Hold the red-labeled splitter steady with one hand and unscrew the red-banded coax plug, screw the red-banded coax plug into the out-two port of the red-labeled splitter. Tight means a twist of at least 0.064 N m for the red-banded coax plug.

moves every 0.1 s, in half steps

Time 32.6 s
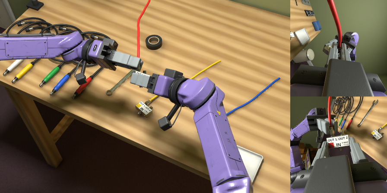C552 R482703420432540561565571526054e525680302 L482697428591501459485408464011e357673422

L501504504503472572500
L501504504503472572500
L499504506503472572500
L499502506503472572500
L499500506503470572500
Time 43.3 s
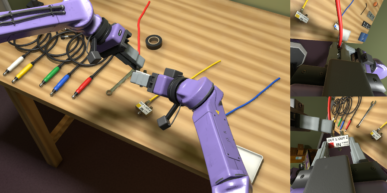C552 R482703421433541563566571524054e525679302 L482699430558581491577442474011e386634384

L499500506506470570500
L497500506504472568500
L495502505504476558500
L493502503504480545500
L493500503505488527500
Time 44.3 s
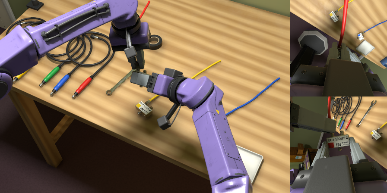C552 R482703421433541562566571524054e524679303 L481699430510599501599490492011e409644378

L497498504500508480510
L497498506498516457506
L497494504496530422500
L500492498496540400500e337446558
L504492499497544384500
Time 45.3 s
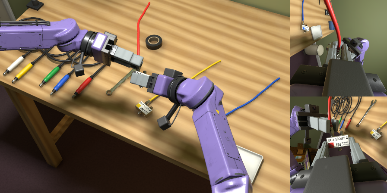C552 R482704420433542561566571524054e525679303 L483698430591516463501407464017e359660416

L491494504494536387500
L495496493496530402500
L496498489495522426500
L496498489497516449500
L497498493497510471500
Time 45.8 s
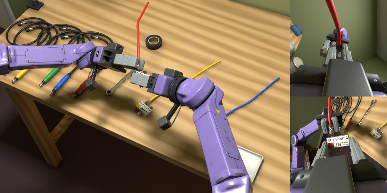C552 R482704420433541561566571524054e524679303 L482697429576464446444422472017e367688425

L499498496499504486500
hold
hold
hold
hold
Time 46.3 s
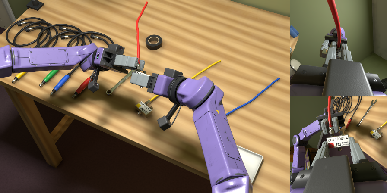C552 R482704420433541561566571524054e524679303 L482697429574461446440424473017e369691426

hold
L500502500500500500491
L500502498499498504500
L500498498501494516500
L498498498501488531500
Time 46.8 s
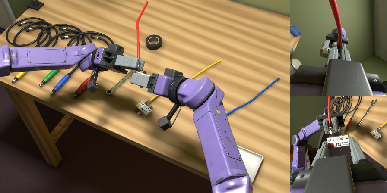C552 R482704420432541561566571525054e525679303 L482697429577465447445421472011e368690426

L498498498502482547496
L498500498501478561500
L500500498502476569500
L502502500503474572500
L502504500503474572500
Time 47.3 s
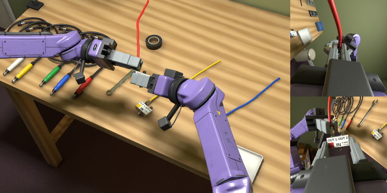C552 R482703420432540561565571526054e525680302 L482697429592506462491407465011e357672421

L502504502501474571500
L501504504501472571500
L501504504503472572500
L499502506503472572500e591374380
L499502506503472572500
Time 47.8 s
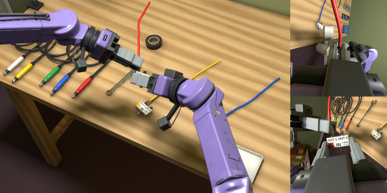C552 R482704420433541562566571525054e525679302 L482698429582554480546417467011e366644404

L501500506503470572500
L501500506505470572500
L501500506505470572500
L501500506505470572500
L499502506503470572500
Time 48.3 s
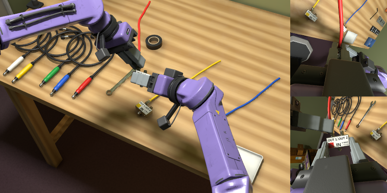C552 R482703421434541562566571524054e525679302 L482699430550587494584450478011e391635381

L497502506504472568500
L495502503504476558500
L493502503504482545500
L494500501505488529500
L496500501
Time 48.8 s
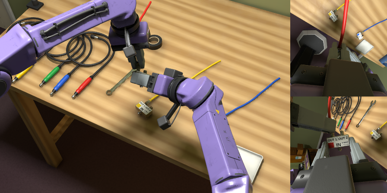C552 R482704421433541562566571524054e524679303 L481699430511599501599489492011e408644378

hold
hold
hold
L497500504500508480510
L497498504498516455506
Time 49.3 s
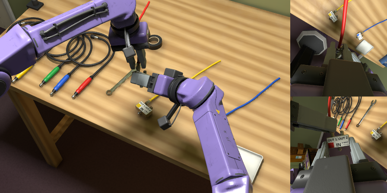C552 R482704420433541561566571524054e524679303 L481699431516599500598485491021e408643378

L500496500498530422500
L501492496496540398500e337446558
L502492498496544386500e309488614
L504492501496546379500
L506492503496546379500
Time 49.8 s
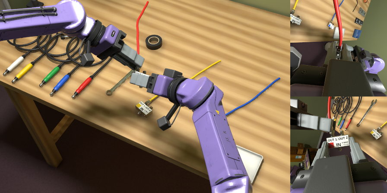C552 R482703420433541561566571525054e525679303 L482699430577562482555422469017e376637393

L505490507496546377500
L498488510496542377500e414714647
L494490513496540377500e477708606
L491492504496536387500e524674567
L493498495496530402500
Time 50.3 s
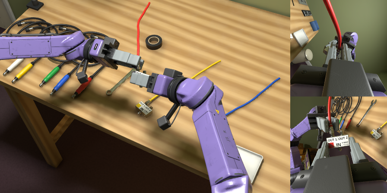C552 R482704420433542561566571524054e524679303 L482697430587486453468411467017e360676423

L496498491495522426500
L496498491495516448500
L497496493498510469500
hold
hold
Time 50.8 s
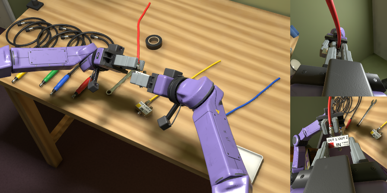C552 R482704420433541561566571525054e524679303 L482697429574461446440424473017e368691426

hold
hold
hold
hold
L500500498500498500491
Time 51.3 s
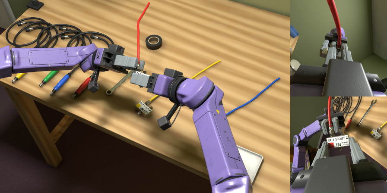C552 R482704420433541561566571524054e524679303 L482697429574460446440424473017e368691426

L500500498499498504500
L500500498501494516500
L498498498501488531500
L498498498501482549500
L498498498501478561496
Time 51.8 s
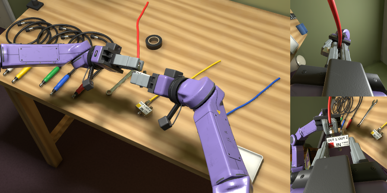C552 R482703420432540561565571526054e525680303 L482697428585477452459414469011e363685425

L500500500502476567504
L500502500502474569500
L502504502501474571500
L501504504501474571500
L501504504501474571500e546356415
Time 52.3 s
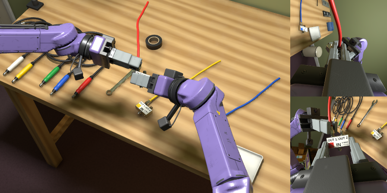C552 R482703420432540562565571525054e525680302 L482698429592525469513407465011e357662417

L501504504503472572500
L501502506503472572500
L499500506503470572500
L499498506503470572500
L501498506503470572500
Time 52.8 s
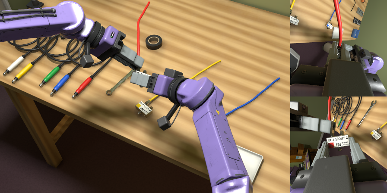C552 R482703420433541562566571525054e525679302 L482699430570570487565429471011e375636393

L501500506503472572500
L501500506503472572500
L501502506505470572500
L499500506506472570500
L495502503505476560500
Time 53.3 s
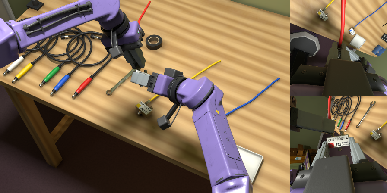C552 R483703421434541563566571524054e525679302 L481699430526597498596474487011e400638378

L493500503504482545500
L493500503503488527500
hold
hold
hold
hold
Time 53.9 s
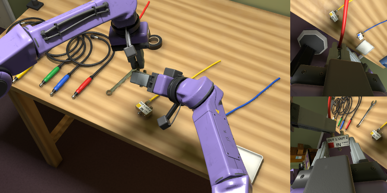C552 R482703421433541562566571524054e524679303 L481699430511599501599489493011e408644378

L500500502
L500500502501502496510
L497498504500508478506
L499498504498518455500
L500496500498530422500e376438520
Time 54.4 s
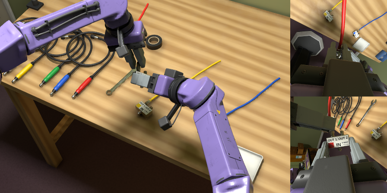C552 R483704420433541561566571525054e525679303 L481699431526596499596474487017e404640378

L502494498498538398500
L505492497497544384500
L504492499498546380500
L506492503496546377500
L503490509496546377500e359700684
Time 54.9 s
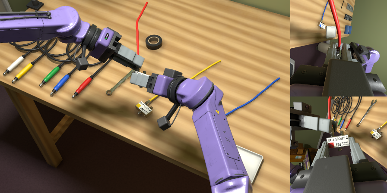C552 R482704420433541561566571524054e525679303 L483698429586546476536413466017e368643403

L498490512494544377500e421718644
L492490513496540377500e482704600
L491494504496534387500
L495498495495528404500
L496500489495522428500
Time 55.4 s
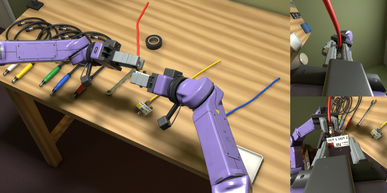C552 R482704420433542561566571524054e524679303 L482697430585479452461414468017e362682424

L496500489497516451500
L497498493499510471500
hold
hold
hold
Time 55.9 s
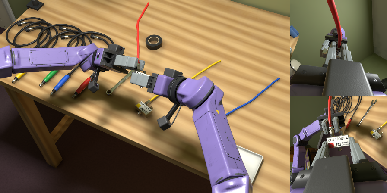C552 R482704420433541561566571525054e524679303 L482697429574460446440425473017e369691426

hold
hold
hold
L498498498500498502491
L498498498499498504500
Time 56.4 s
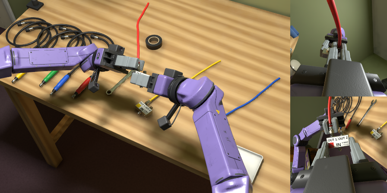C552 R482704420432541561566571525054e524679303 L482697429575461446441424473011e368691426

L498498498499494516500
L498498498501488531500
L498498498502482547496
L498498498501478561504
L500500498502476567500
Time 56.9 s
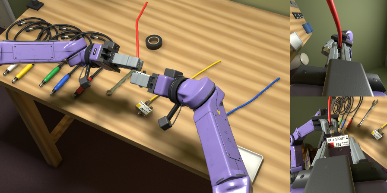C552 R482703420432540561565571526054e525680303 L482697429588486455469411467011e360681424

L502502500501474571500
L502504502501474571500
L501504504501472571500
L501504504501472571500
L499502506501472571500
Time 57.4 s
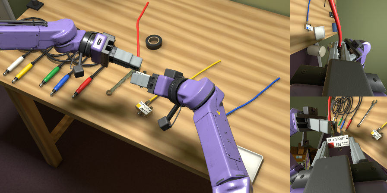C552 R482703420433540562566571525054e525680302 L482698429590535473525409465011e359656413

L499502506501472571500
L499500506503472572500
L499498506503470572500
L501498506503470572500
L501498506503470572500
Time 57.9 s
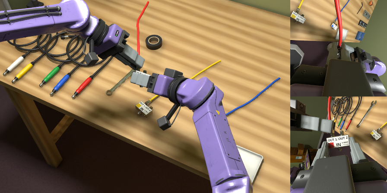C552 R482703420433541562566571524054e525679302 L482699430563577490573437474011e380635389

L501500508503470572500
L499500508503470572500
L497500506506472570500
L493500505505476560500
L491500503504480545500
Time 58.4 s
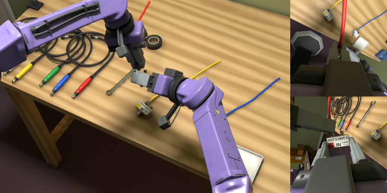C552 R483703421434541562566571524054e525679302 L481699430519598499598481490011e404640378

L493500503503488527500
hold
hold
hold
hold
L497498504502508480510
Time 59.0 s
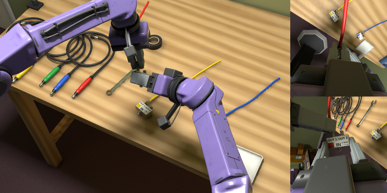C552 R482703421433541562566571524054e524679303 L481699430511599500599489493011e408644379

L497496506500516457506
L497494504498528422500e389434504
L500492498498538398500
L502492498499542384500
L504492501498544380500
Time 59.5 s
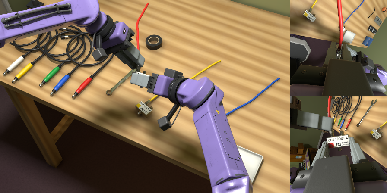C552 R482703420433541561566571525054e525679303 L481699430560579491576440475017e385634385

L505492505496546379500
L504492509496546377500
L500490512496544375500
L492490513496540377500
L489492506496534387500
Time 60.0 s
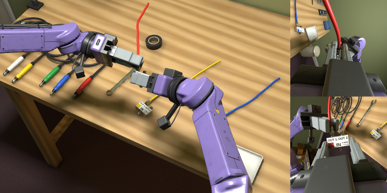C552 R482704420433542561566571524054e525679303 L483697430591507460492406466017e359669420

L491496494496528402500
L496498489497522426500
L498500489497516449500
L497498493499510471500
L497498495499504486500
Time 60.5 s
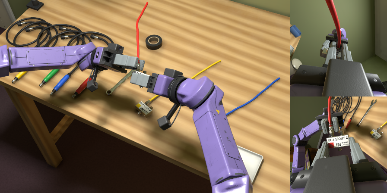C552 R482704420433541561566571524054e524679303 L482697429576462447442423473017e367691426

L498498498
hold
hold
hold
hold
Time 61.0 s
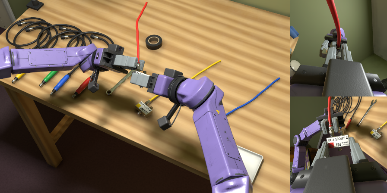C552 R482704420433541561566571524054e524679303 L481697429574460447440425473017e368692426

hold
L500502500500500502491
L502502500499498504500
L500500498499494516500
L498498498501488531500
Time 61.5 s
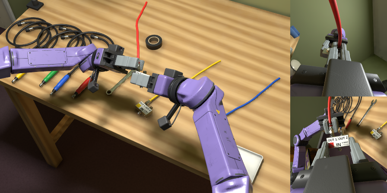C552 R482704420433541561566571525054e525679303 L482697429576462448443423473011e367691426

L498498498501482549496e447426488
L498498498501478561500
L500500498502476567500
L502502500501474571500
L502504502501474571500
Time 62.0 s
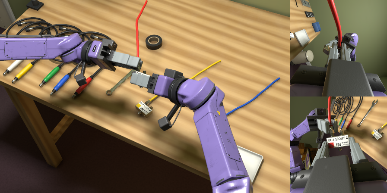C552 R482703420432540561565571526054e525680302 L482697429592500461485407465011e356673421

L502504502501474571500
L501504504501474571500
L501504504501472571500
L501502506501472571500
L501500506503472572500
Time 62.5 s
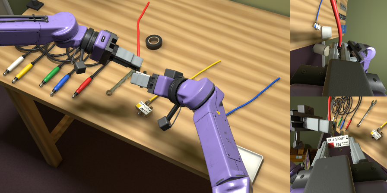C552 R482704420433541562566571525054e525679302 L482698429585549479541415467011e365645404

L501500506503472572500
L501498506503470572500
L501500506503470572500
L501500506503470572500
L501500506503470572500
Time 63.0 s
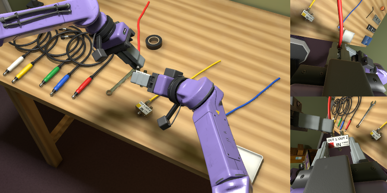C552 R483703420434541563566571524054e525679302 L482699430550586493584450479011e390635382

L499500506504472570500
L495502503503476560500
L494502501504482545500
L494500501503488527500
hold
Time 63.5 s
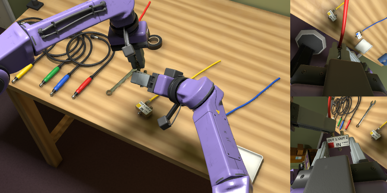C552 R483703421433541562566571524054e524679303 L481699430513599500599487493011e407644379

hold
L498500502502500502500
hold
L500500502
R500500498500500500500
hold
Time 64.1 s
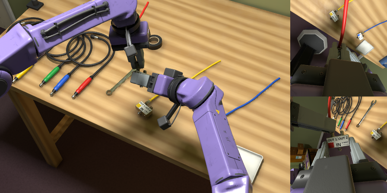C552 R482703421433541562566571524054e524679303 L481699430510599500599490494011e408644379

hold
hold
L500500502502508480510
L499498504500516455506e439452489
L500496502498528422500
L500492498496538398500
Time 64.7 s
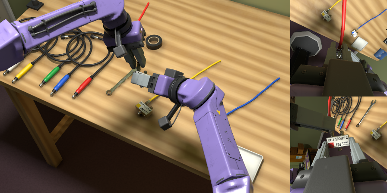C552 R483704420433541562566571524054e525679303 L481699431531595498594469486017e400638378

L502492498499544384500
R498500502 L504492501498544380500
L505492505498544380500
L505490507498544380500
L500490510498542380500e407716654
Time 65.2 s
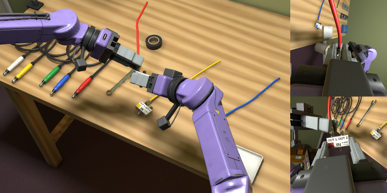C552 R482704420433541562566571524054e525679302 L483698430588539473530411466017e363650409

L494490511496540379500e467716612
L491494506496536387500e515684572
L492498497496530400500
L494498491498522422500
L496498489498516447500
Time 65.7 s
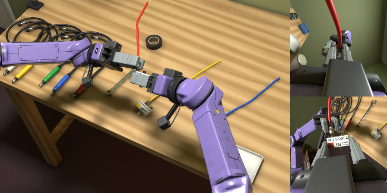C552 R482704420433541562566571524054e524679303 L482697430584475451457415470017e364686425

L497496491498510469500
hold
L498500498499502494500
L498500500
hold
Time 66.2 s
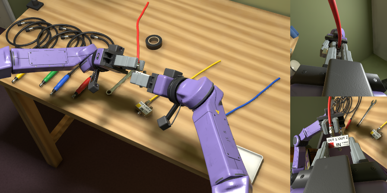C552 R482704420433541562566571524054e525679303 L482697429574460447440424473017e368692426

hold
hold
hold
L500500500500500500491
hold
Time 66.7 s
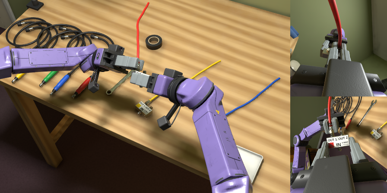C552 R482703420433541562566571524054e525679303 L482697429574460447440424473010e368692426

L500500498499498504500
L500498498501494516500
L498498498501488531496
L498498498501482549504
L498498498501478561500
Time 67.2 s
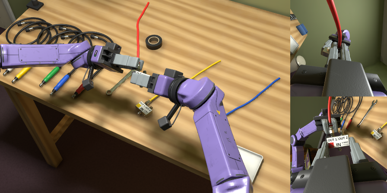C552 R482703420432540561565571525054e525680303 L482697429585476453459414469011e363685425

L500500498502476567500
L502502500502476569500
L502504500501474571500
L502504502501474571500
L501504504501474571500
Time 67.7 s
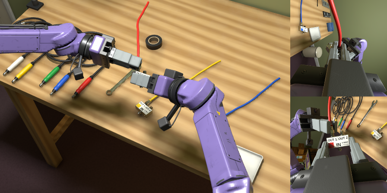C552 R482703420432540562565571525054e525680302 L482698429593520468508407465011e357662417

L501502504501474571500
L501502504501472571500
L501500506501470571500
L501498506503470572500
L501498506503472572500
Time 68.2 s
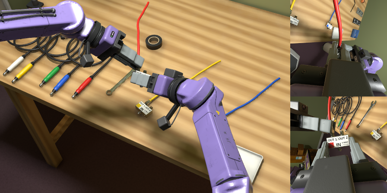C552 R482703420433541563566571524054e525679302 L482698430571570487565429472011e374637394

L501498506503472572500
L501500506503470572500
L501500506503470572500
L499500504504472570500
L495500503503476560500
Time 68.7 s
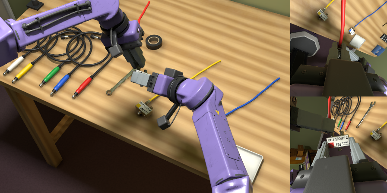C552 R483703421434541563566571523054e525679302 L481699430527596498596473487011e400638379

L494502501504482545500
L494500501503488527500
L496500501
hold
hold
